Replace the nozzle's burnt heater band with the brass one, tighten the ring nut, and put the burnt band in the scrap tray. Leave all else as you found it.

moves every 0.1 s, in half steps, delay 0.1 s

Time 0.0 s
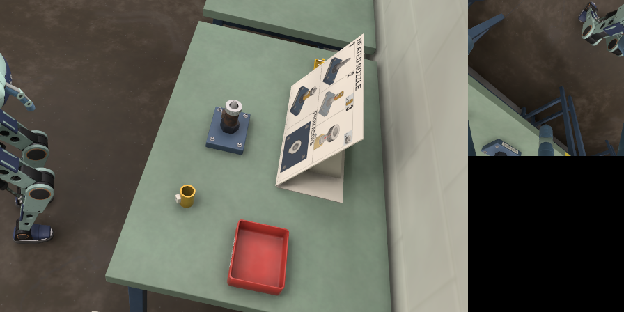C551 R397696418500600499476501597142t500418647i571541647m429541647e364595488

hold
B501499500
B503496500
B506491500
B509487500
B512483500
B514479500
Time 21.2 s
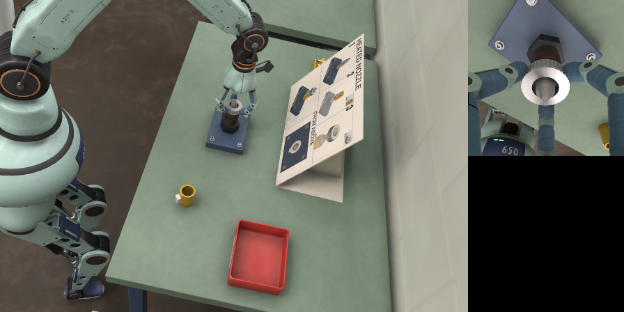C551 R532723476500600501512501401039t500472646i523514645m476514646e463611462

R499498498502380499500
R499498498502380499500
R499498498500380500500
R500498500500380500500
R500498500502382499500
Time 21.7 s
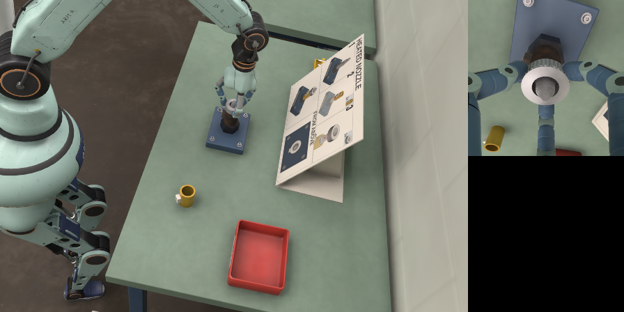C551 R532723476500600500595500469039t500471646i523514645m477514646e463611462

R499498498502382501500
R499498498500380500500
R499498498500382500500
R499498498500380500500
R499498498500380500500
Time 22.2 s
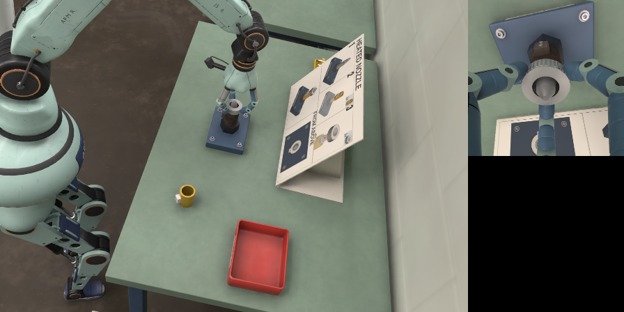C551 R532723476500600500570501572039t500472646i524514646m477514646e463611462

R500498500500382500500m520485490
R500498500500380500500
R499498498502380501500
R499498498502380501500
R500498500500380500500t500517493i481488490m521486489
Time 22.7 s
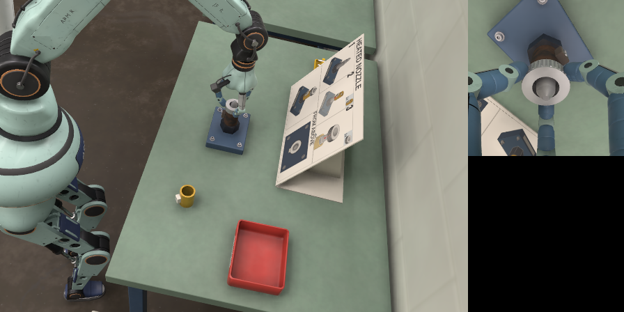C551 R532723476500600500466500594040t500472646i523514646m476514646e463611462

R500498500500382500500t500516493
R500498500500388500500i482488491m520486490
R500498500500398500500
R500498500500418500500t500517493i481488490m521486489
R500498500500438500500t500513495i485491493m517489492
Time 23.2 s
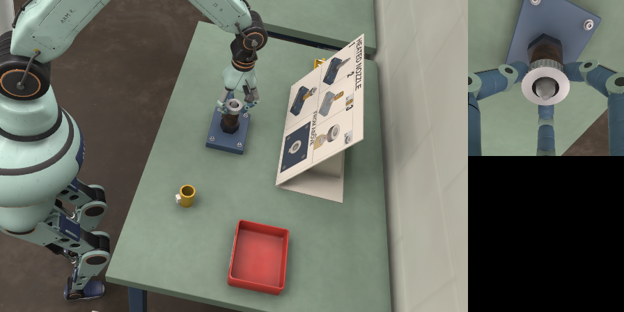C551 R532723476501600499402501521040t500471646i523514646m476514646e463610462

R500498500500470500500t500505499i495497498m506496498
Rt500499500i501501500m499501500
R500498500500504500500t500497500i503502500m497502500
R500500500500508500500t500496500i503502500m497502500
R500500500500524500500i502501500
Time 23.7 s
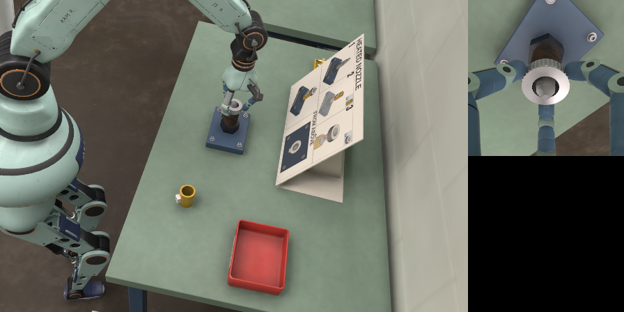C551 R532723476501600500400501503045t500469646i525516646m474516646e463610462

R500500500500544500500t500499500i502501500m498501500
R500500500500570500500t500499500i502501500m498501500
R500500500500592500500i503501500
R500500500500606500500
R500500500498614501500m499500500
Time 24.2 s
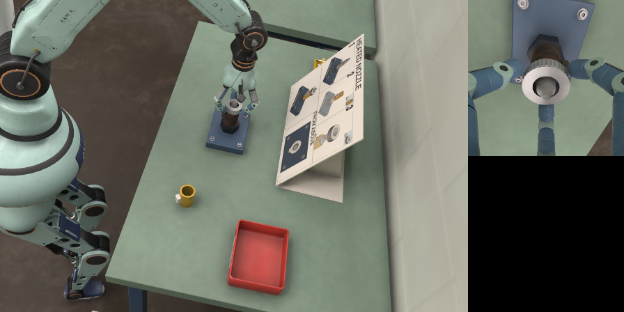C551 R532723476501600500419501559051t500466646i529517646m471517646e463610462

R500500500498618501500
R500500500500618500500t500499500i500500501
R500500500500620500500
R500500500500618500500
R500500500498618501500
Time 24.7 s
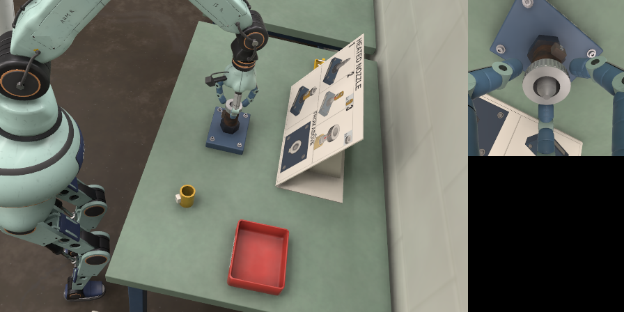C551 R532722476500600499517501599053t500465646i530517647m470517646e463610462

R500500500498618501500
R500502500500616500500
R500500500500620500500
R500500500500618500500
R502500499500618500500
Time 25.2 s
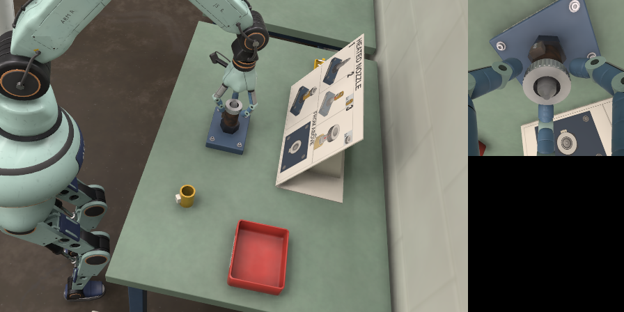C551 R532723476499600500596501528053t500465646i530517647m470517646e463611462

R502500499500618500500
R500500500498618501500
R500500500498618501500
R500500500500620500500
R500500500499618498500
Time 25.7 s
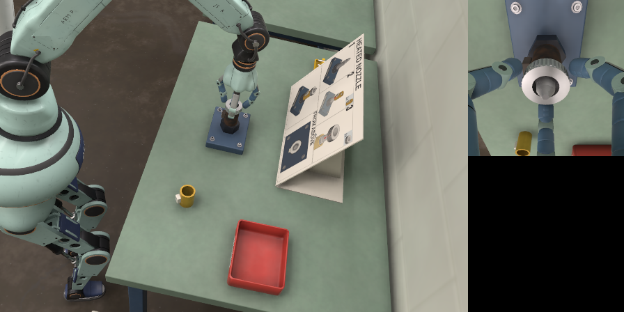C551 R532723476499600501568501426053t500465646i530517647m470517646e463611462

R500500500498616499500
R498500501498608501500
R500500500500600500500t500504500i495497500m504498500
R499500498500582500500
R499500498500558500500t500504500m504498500
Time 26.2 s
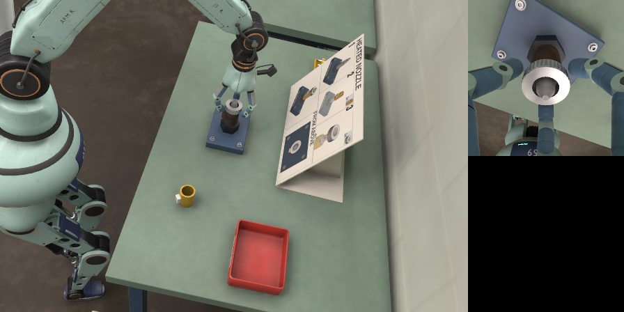C551 R532723476500600501474501404049t500467646i528516647m472516646e463610462

R500500500500532500500t500504500i497498499m504498500
Rt500502500i496498499
Rt500511496i485491493m514491494
R500500500500500500500t500519492i475486487m524485487
R500500500500498500500t500521491i474485485m526484485
R500498500500480500500t500519492i476486487m524485487
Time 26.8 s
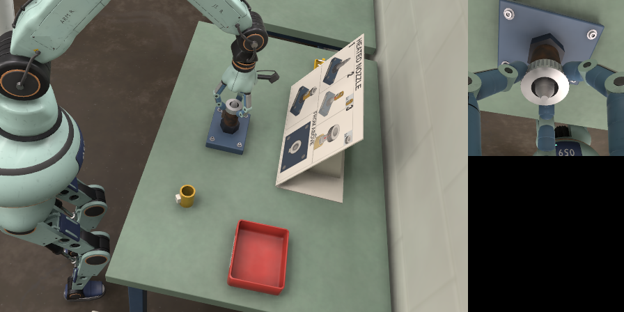C551 R532723476500600501455501411039t500472646i523513646m476515646e463610462

R498498501500456500500
R498498501500430500500t500518493i477487488m523486488
R498498501500408500500
R498498501500394500500
R498498501500384500500
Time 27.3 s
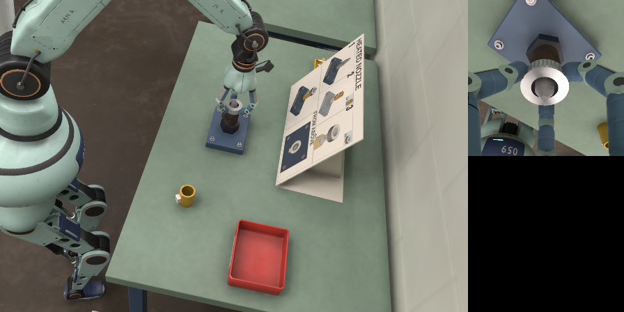C551 R532723476500600501513500401039t500471646i523513646m476514646e463610462

R498498501502382499500
R498498501502380501500
R498498499501378502500
R498498499500380500500t500517493i478487489m522486489
R498498499500382500500
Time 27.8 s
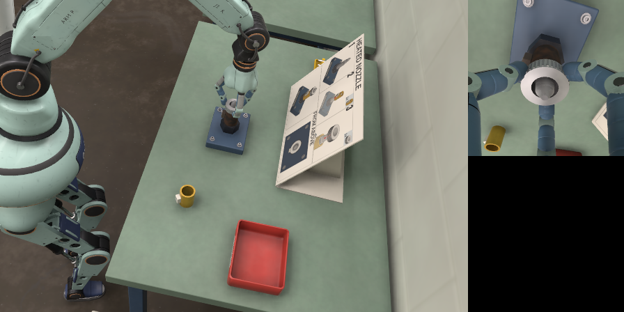C551 R532723476499600500595501469039t500472646i523513646m476515646e463611462

R498498499500382500500
R499498498502380499500
R499498498502380501500
R499498498500380500500
R499498498500380500500
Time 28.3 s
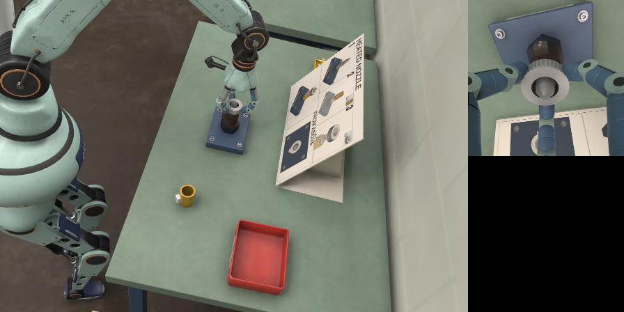C551 R532723476499600500571500571039t500472646i523514646m476515646e463611462

R499498498500380500500t500516493m521486489
R501498498500380500500
R501498498500382500500
R501498498500380500500
R501498498500380500500t500517493i478487488m522485488
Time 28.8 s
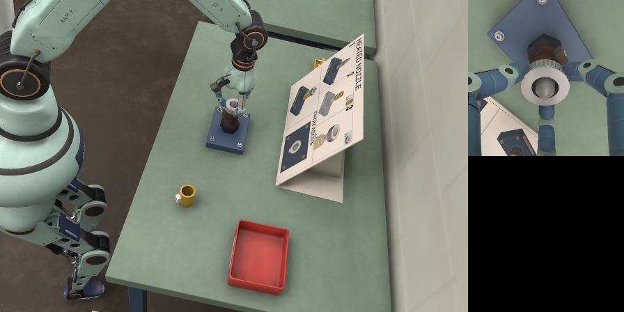C551 R532723476500600499467501595039t500472645i523514646m476515646e463610462

R501498498502380499500
R502498499502388499500
R502498499500400500500
R502498499500418500500
R502498499500440500500t500513495i483489492m517488492
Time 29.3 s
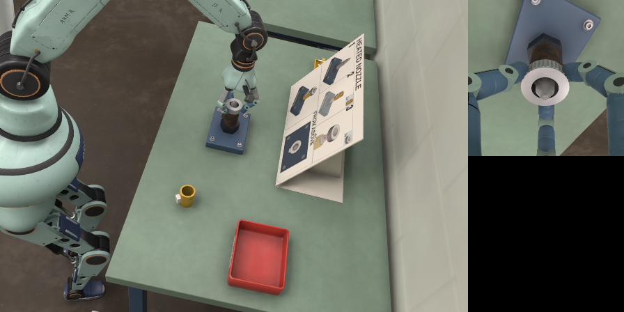C551 R532723476500600500402501521039t500472645i522514646m476515646e463610462

R500496500500468500500t500504499i494496498m506496498
R500496500500494500500t500499500i501500500m499500500
R501494502500504500500t500497500i503502500m498502500
R501494502500508500500t500497500i503502500m497502500
R500496500500524500500
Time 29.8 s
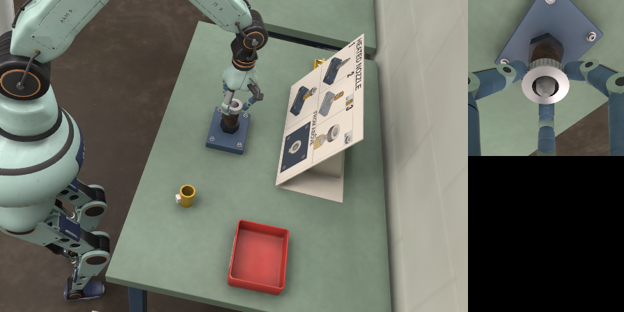C551 R532722476501600500400501503045t500469646i525515646m474516646e462610462

R500500500500544500500
R500502500500570500500i503501500
R500500500498590501500t500499500m499500500
R500500500498606501500
R500500500500614500500t500498500m499500500
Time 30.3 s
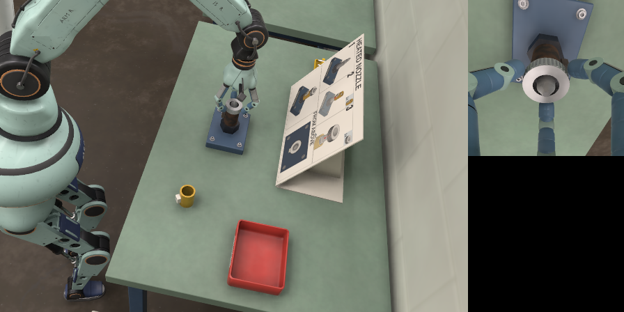C551 R532721476500600499419501559050t500467646i528517646m472517646e462610462

R500500500500620500500i501500500
R500500500498620501500t500499501m499500500
R500500500498616501500
R500500500500618500500
R500500500500620500500
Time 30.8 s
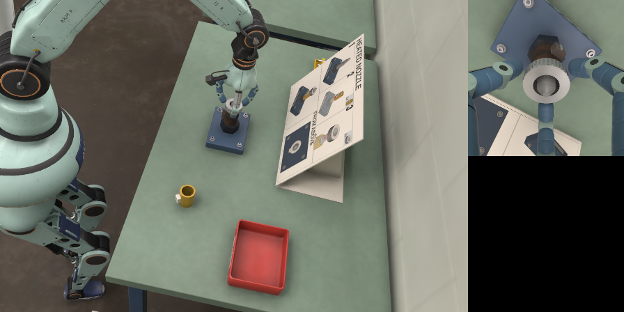C551 R532721476500600499517501599052t500466647i529517646m470517646e462610462

R500500500498618501500
R502500499498618501500
R500500500500618500500
R500500500500618500500
R500500500498618501500
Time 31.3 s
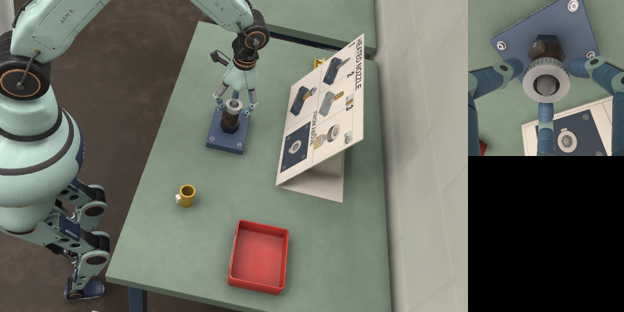C551 R532722476499600500596501528052t500466647i529517646m470517646e463610462

R500500500498616501500
R500500500499616498500
R500500500499612498500
R500500500500600500500t500506500i496498500m504498500
R500500500500580500500
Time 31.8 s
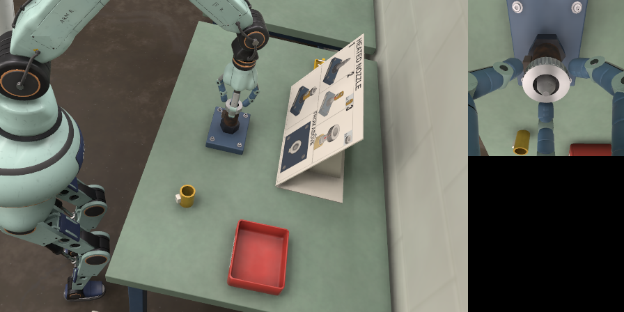C551 R532722476500600501571501429052t500466647i529517646m470517646e463610462

R500500500500560500500t500506500i496498500m504498500
R500500500500534500500t500501500i499500500m501499500
Rt500509496i490494496m510494496
Rt500517493i480488491m519489491
Rt500521491i476486488m523487488
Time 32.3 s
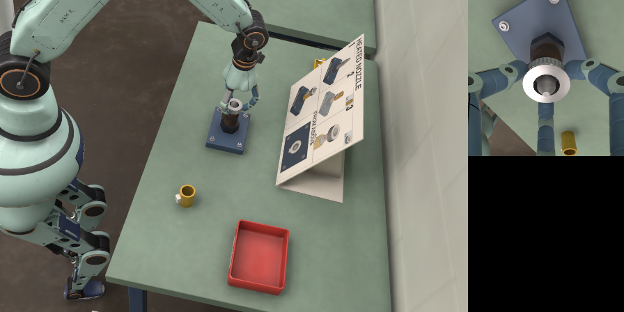C551 R532722476500600501540501408041t500471647i525514646m475514646e462610462

R499498498500496500500t500519492i478488489m521488490
R499498498500480500500i479488490
R501496498500462500500i480488490m520489491
R502496499500436500500
R502496499500416500500
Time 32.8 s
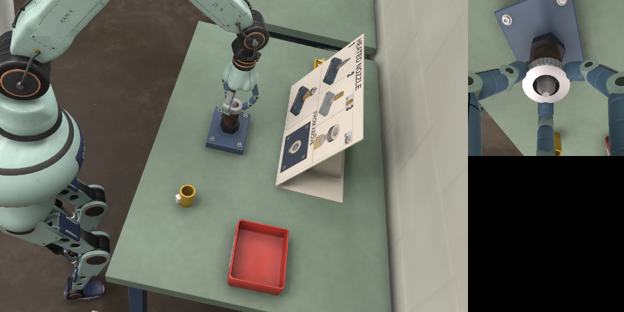C551 R532722476500600501558501419040t500472646i524514646m476513645e463610462

R501494498500402500500
R499494498502396499500t500518493i481488491m519489491
R500494500502392499500
R502494499500392500500
R502494499500392500500t500517493m518490491
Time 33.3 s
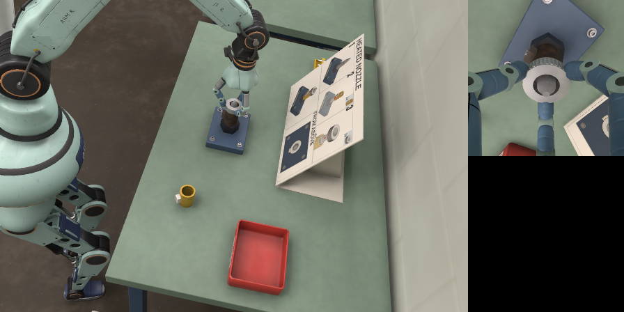C551 R532722476499600500600501499040t500472646i524514646m476514646e463610462

R500494500502390499500
R500494500502394499500i482488491m518490492
R500494500500392500500
R500494500500392500500
R500494500500392500500
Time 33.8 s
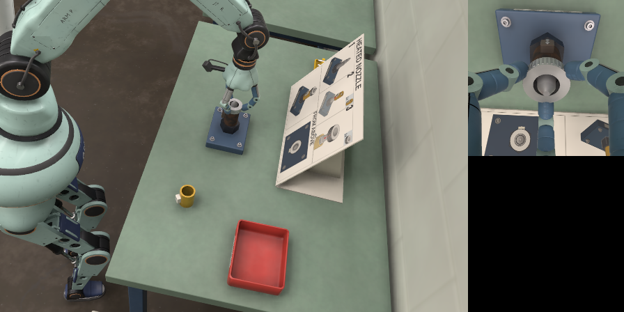C551 R532721476500600499553501585040t500472646i524514646m476514646e463610462

R500494500500390500500
R500494500500392500500
R500494500502390499500
R500494500502390501500
R500494500500392500500
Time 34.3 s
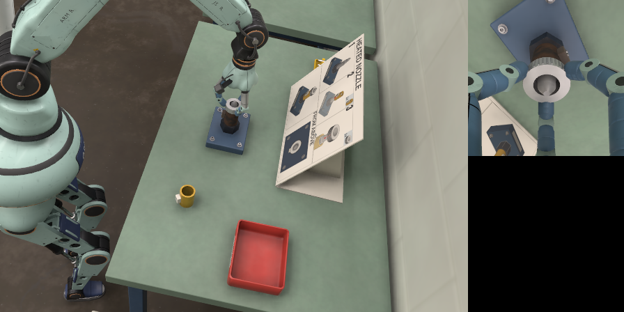C551 R532721476501600500456501590040t500472646i524514646m476514646e462610462

R500494500500394500500t500516494i483487491m517490492
R498494499500400500500
R499494498500408500500
R499494498500424500500
R498498499500444500500
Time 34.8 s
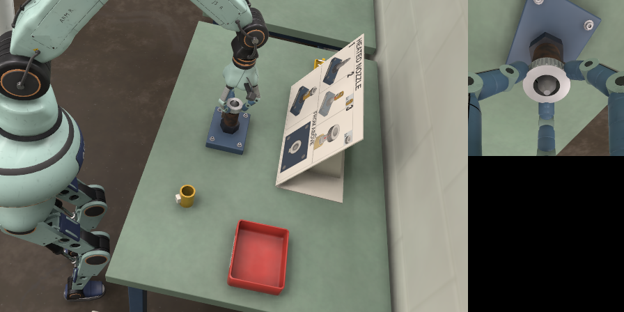C551 R532721476501600500402501518040t500472646i525514646m476514646e462610462

R498502501500472500500
hold
R500500500
Ri482489491m516488492
R500496500
R500482500
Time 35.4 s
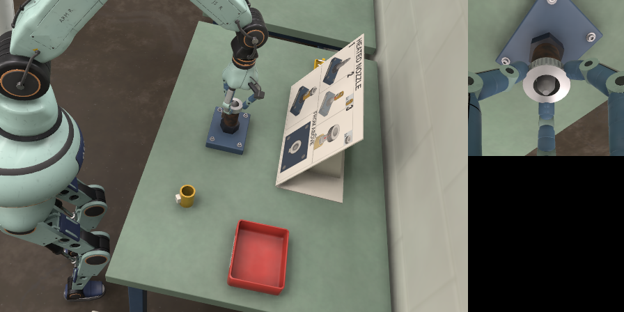C551 R532721476501600500400501500040t500472646i525514646m476514646e462610462

R500466500
R500462500
R500464500
R500478500
hold
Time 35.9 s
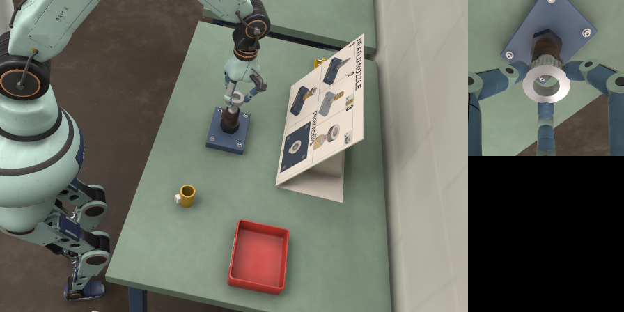C551 R532713476501600500400501500040t500472646i524514646m476514646e459607461

hold
hold
R498496492
R493492481500502500500
R486494465500514500500
R482498449500532500500
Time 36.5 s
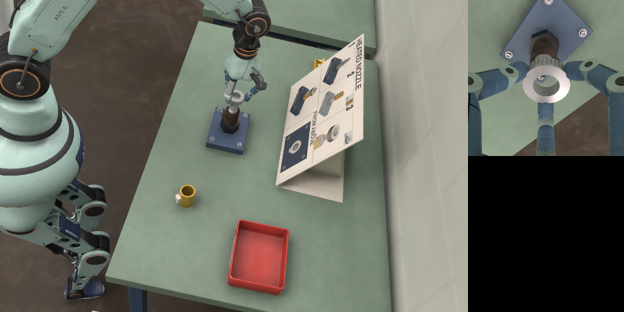C551 R531712474501600500400501501040t500472646i524514646m476514646e457606460

R476504436500564500500i483487492
R471512427500594500500
R470526423498608501500
R473538427499614502500
R477552442498614501500
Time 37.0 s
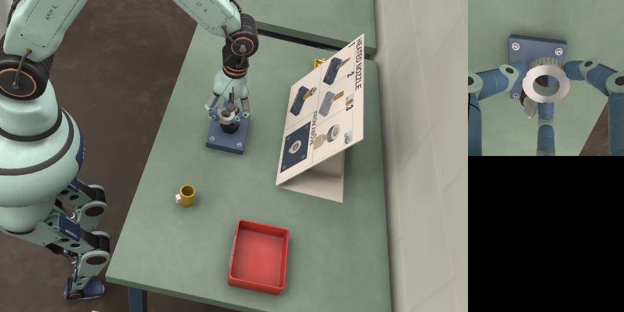C551 R525715457501600500422501563040t500472646i524514646m476514646e453603454

R481566453498614501500
R486578465498614501500
R492580477498612501500
R495576489498606501500
R497570497498596501500
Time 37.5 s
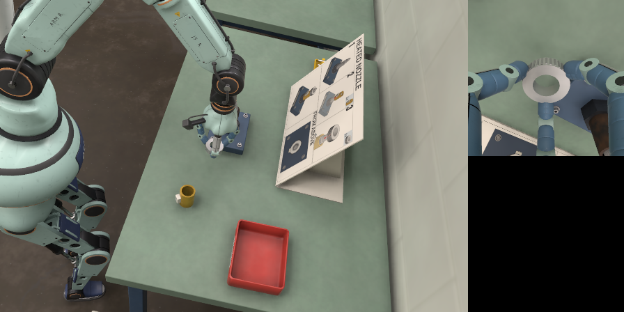C551 R520733445499600499517501599040t500472646i524513646m476514646e461608450

R498554501499566498500
R500538500499536498500
R500524500500514500500
R500516500t500512496i487491495m512491495
R498508501500498500500t500504499i496497499m504497499
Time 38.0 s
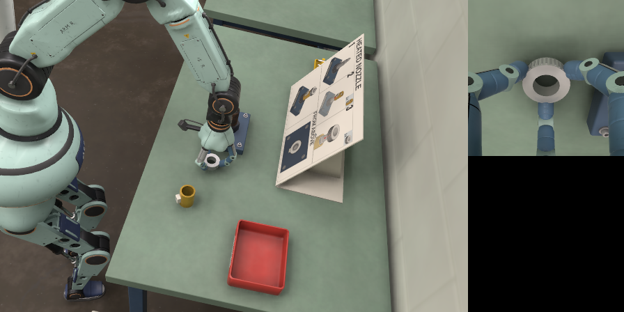C551 R520747444499600499564501576040t500472646i524514646m476514646e469615449

R498502501500496500500t500499500i501500500m499501500
Rt500497500i503501500m497502500
R500500500t500495500i504502500m496502500
Rt500493500i506504500m493504500
Rm495503500
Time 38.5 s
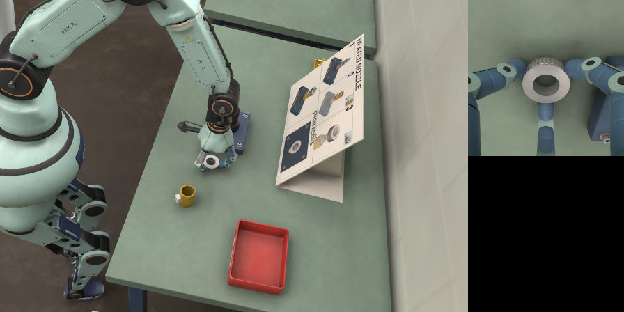C551 R520748444499600499563501577046t500468647i527515646m473515646e470616449

Rt500497500
R500498500
R500482500m500500501
R500460500
R501430502
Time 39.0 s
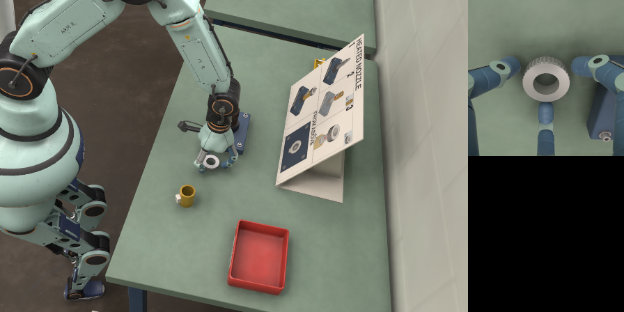C551 R520747444499600500563501578058t500463647i532518646m468518646e469615449

R504404505
R509392518
R516390535
R524402562
R532426583t500504500i497498500m503498500
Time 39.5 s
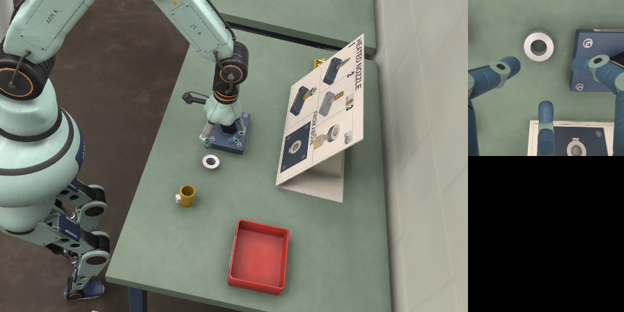C551 R522721448500600499563501577058t500463647i532518646m468518647e455604452

R540456599500502500500t500507498i492496498m509495497
R542486605t500503500i497498500m503499500
R532520584t500508498i491495498m510494497
R520546557t500499501i501501501m497501501
R510564526i502501501
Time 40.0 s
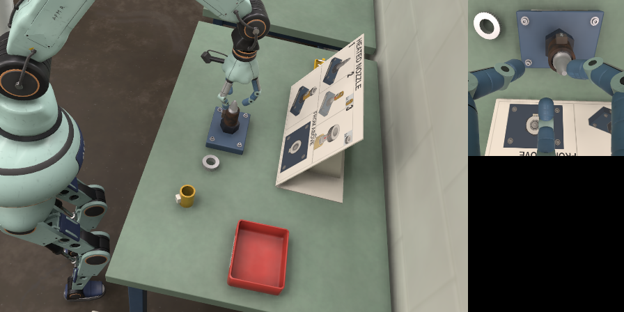C551 R531712473500600499564501577046t500469646i527515646m474515646e458606460

R502572508t500502501i498499501m502499501
R500560500i497498501m503499501
R500540500t500505500m504498500
R498522501t500505500i496497500m504498500
Rt500504499i495497498m505497498
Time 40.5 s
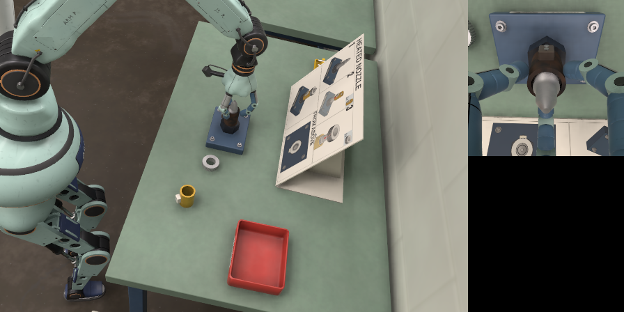C551 R532728476500600499564501577039t500473647i524514647m476514647e465613462

Rt500511495i485491493m515491493
Rt500519491i476486486m524486486
R500498500t500520490i475485485m525486485
R500486500t500520491i475485485m525486486
R500470500i475485485m525486486
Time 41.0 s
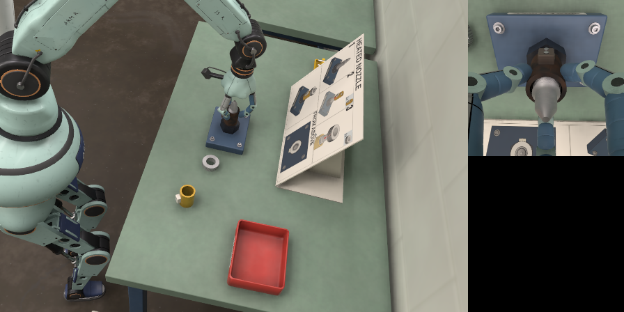C551 R532729476500600499564501577032t500476645i521512646m480512645e466613463

R500448500t500521490i474484484m525485485
R502430499
R502424499
R500430500
R500444500
